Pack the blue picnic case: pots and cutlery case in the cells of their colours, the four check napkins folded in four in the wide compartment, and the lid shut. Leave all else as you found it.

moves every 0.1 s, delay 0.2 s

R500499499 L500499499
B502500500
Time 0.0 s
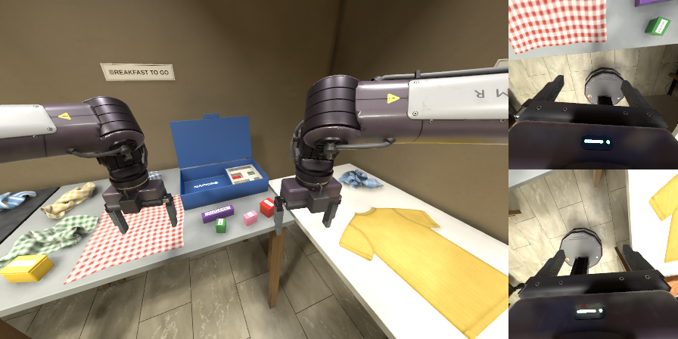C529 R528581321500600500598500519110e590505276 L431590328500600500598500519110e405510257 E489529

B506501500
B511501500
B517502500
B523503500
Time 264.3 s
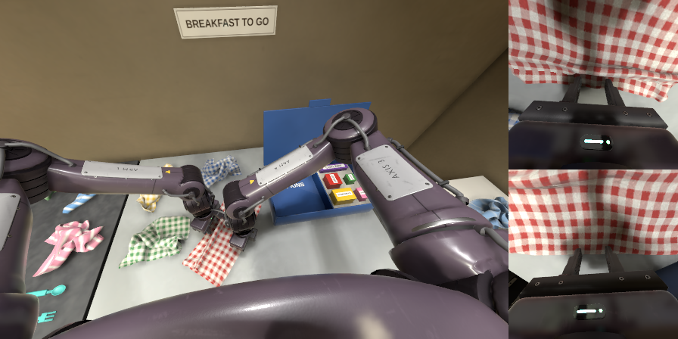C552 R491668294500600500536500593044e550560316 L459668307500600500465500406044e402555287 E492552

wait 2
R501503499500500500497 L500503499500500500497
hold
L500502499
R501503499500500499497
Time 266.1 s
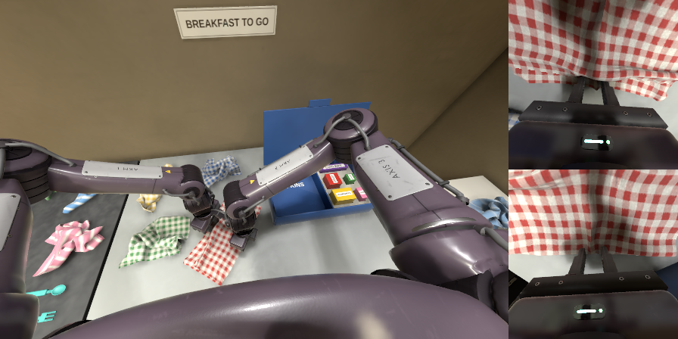C552 R491668294500600500535500594029e550561316 L459668308500600500465500406031e402555287 E492552

R501502499500500500497
L500503499500500500497
R501503499499500499497
L500502499500500500497
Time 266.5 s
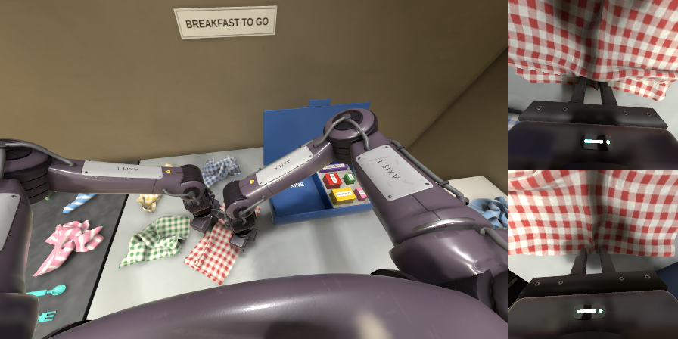C552 R491668294499600501536500593024e550561316 L459668308500600500465500406026e402555287 E492552

R501502499500500500497
L500503499500500500497
R501503499500500500497
L500503498500500500497
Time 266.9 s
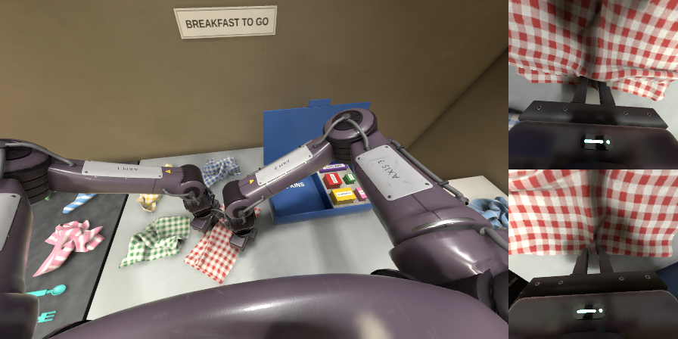C552 R491668294500600500536500593019e550561316 L459668308500600500465500406021e402555287 E492552

R501503499500500500497
L500503499500500500497
R501503499500500499497
L500503499500500500497
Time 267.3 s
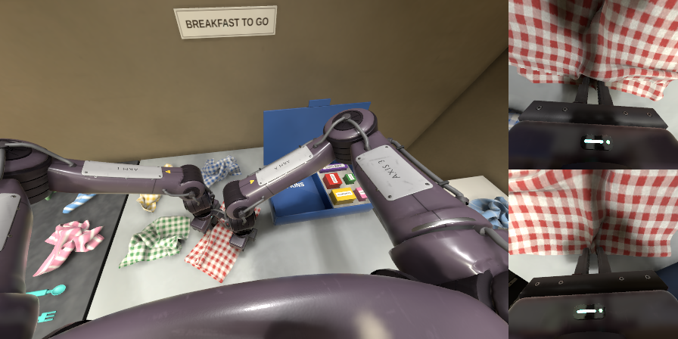C552 R491668294499600500536500593014e550561316 L459668308500600500465500406016e402555287 E492552

R501503499499500500497
L500503499500500500497
R501502499500500500497
L500503499500500500497
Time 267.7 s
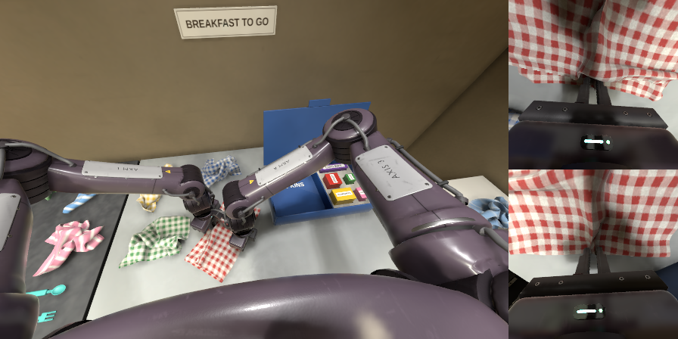C552 R491668294500600500536500593012e550561316 L459668308500600500465500407012e402555287 E492552

R501503499
hold
hold
L501503500500500500497
hold
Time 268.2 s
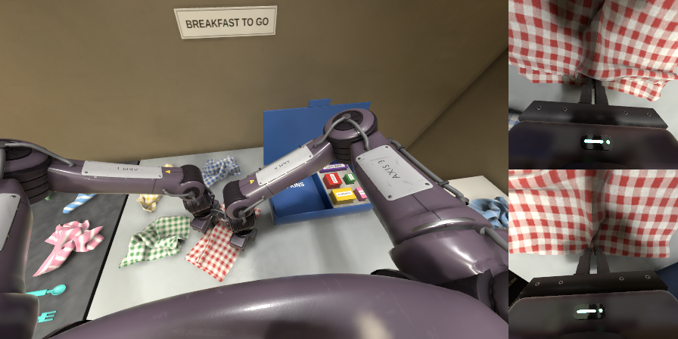C552 R491668294500600500536500593011e550561316 L459668307500600500464500407005e402555287 E492552

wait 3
R501503499500500500495
R501503499500500500495
R501503499500500500495
hold
hold
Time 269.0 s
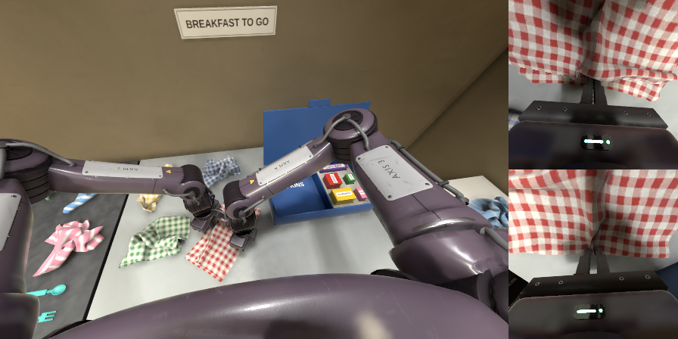C552 R491668295499600501536500593011e550561316 L459668308500600500464500407002e402556287 E492552

hold
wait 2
R501493499 L500493499
R501483499499500499500 L500483499
R501478499 L500476499
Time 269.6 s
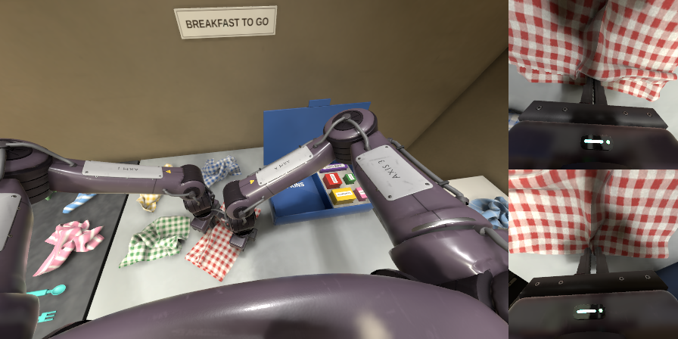C552 R491668294500600501535500593008e550561316 L459668307500600500464500407002e402555287 E492552

R501476498 L500475498
R501476498 L500476498
R501477499 L500476499
R501477499e504485500 L500477499500500501500e499494498
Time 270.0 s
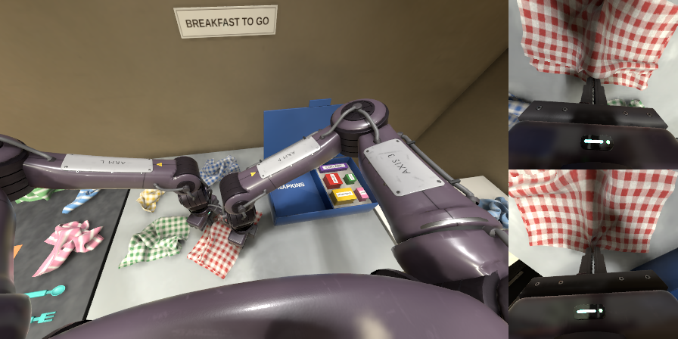C553 R491658294500600500535500594004e552556316 L459658307500600500464500407002e400551285 E492552

R501477499e503484500 L501477500e501485499
R500477499e504485500 L500477499
R501477499e503486499 L500476499
R501477499e504481499 L500477499
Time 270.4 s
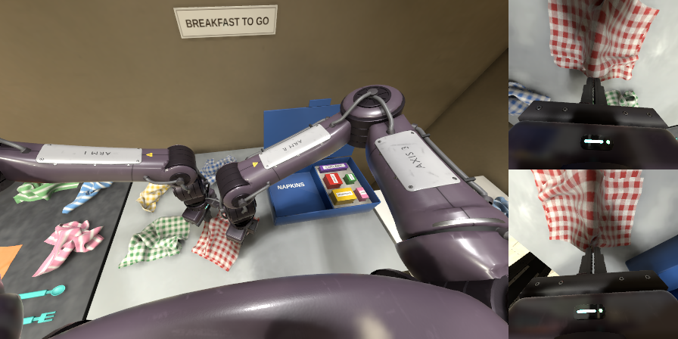C553 R491648294500600500536500593004e554549316 L458648307500600500464500407002e398545283 E492552

R501477499e501475497 L501477499
R501477499e503476497 L500477499
R501477499e503478496 L500477499
R501477499e502474494 L501477499
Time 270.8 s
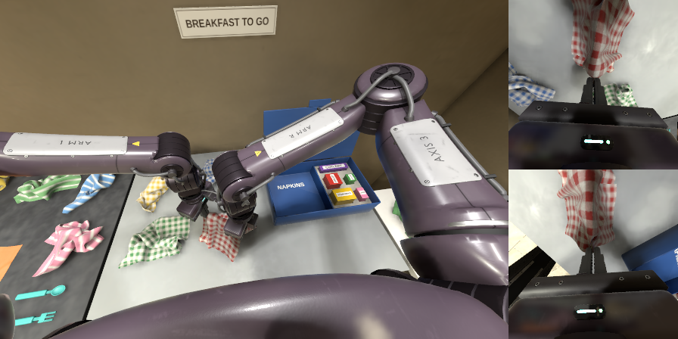C553 R491637294500600500536500593004e555540316 L458637307500600500464500407002e397538281 E492552

R501477499e503478494 L501476499e501484495
R501477499e506485495 L500476499e502478495
R501478499499501500500e506489496 L501478499e502482495
R501487499 L501487499
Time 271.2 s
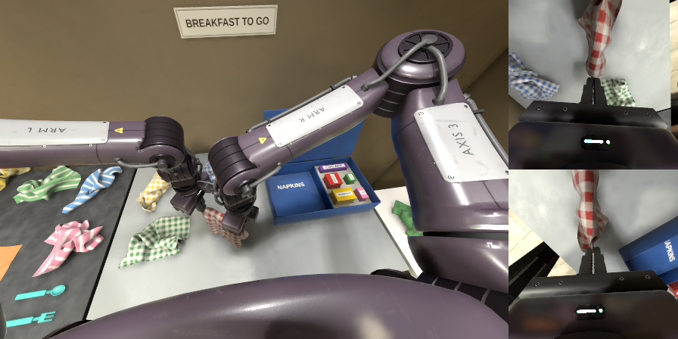C553 R491627294500600500535500594004e556530313 L458627307500600500464500407002e396532278 E492552

R501496499500500500500
hold
hold
hold
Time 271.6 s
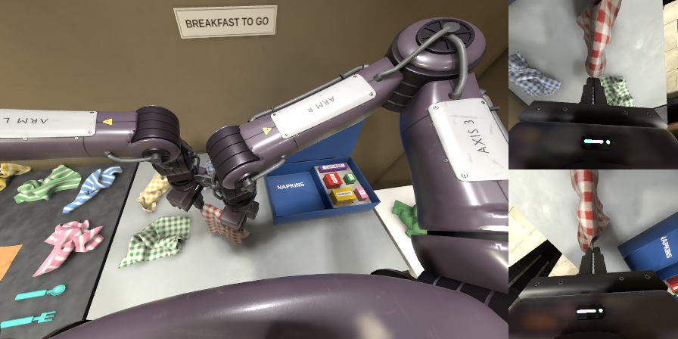C552 R491622294500600499536501593004e557526312 L458622307500600500464500407002e396528277 E492552

L501499499
hold
R501500498
hold
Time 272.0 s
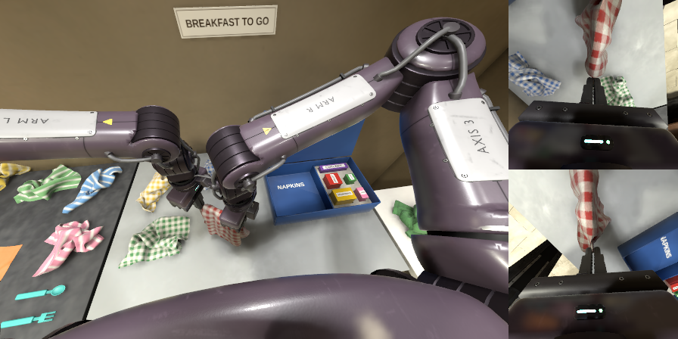C552 R491622294500600499536501593004e558526312 L458622307500600500464500407002e396528277 E492552

hold
hold
hold
hold
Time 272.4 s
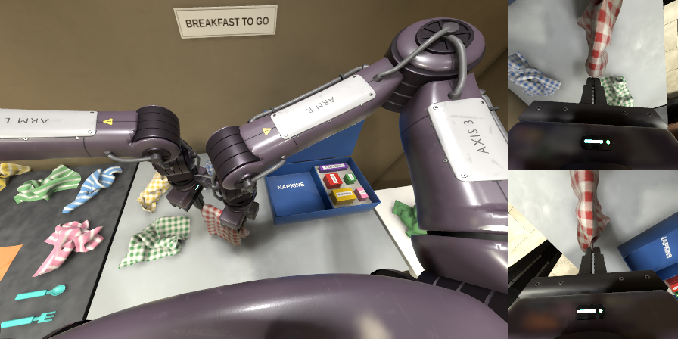C553 R491622294500600499536501593004e557527312 L458622307500600500464500407002e396528277 E492552

hold
hold
hold
hold
hold
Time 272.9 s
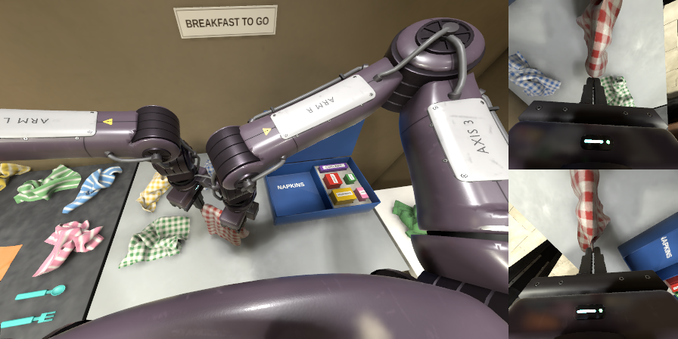C552 R491622294500600499536501593004e557527312 L458622307500600500464500407002e396528277 E492552

hold
hold
hold
R505496507500497500500 L504496503500497500500
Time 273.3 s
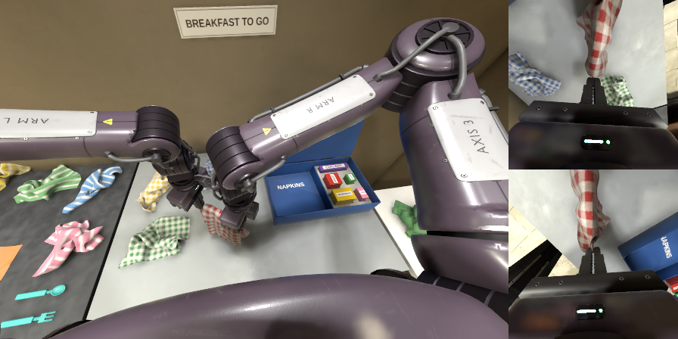C552 R491622294500600499536501593004e557527312 L458622307500600500464500407002e396528277 E492552

R508493515500493500500 L506492508500493500500
R510491518500492500500 L508491509500492500500e510490504
R510491518500493500500 L508491508500493500500e513485503
R509491518500493500500 L508491509500493500500e511490504
